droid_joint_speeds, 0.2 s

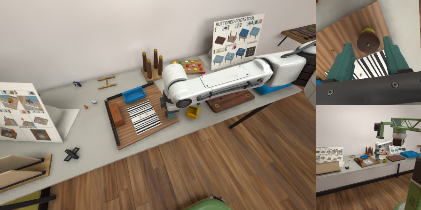R joints 52 83 -113 128 70 -77 -1, 736 29 84, 0 0 -100, -99 15 0, 49. Torso joints 412. Base. Head -20 57. Camera 508 171 559, 51 -18 -84, -34 -94 0

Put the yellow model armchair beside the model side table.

[0.09, 0.01, 0.03, 0.04, 0.02, -0.03, 0.11, 0.18, 0.000, 0.000, 0.000, 0.00, 0.00, 0.00]
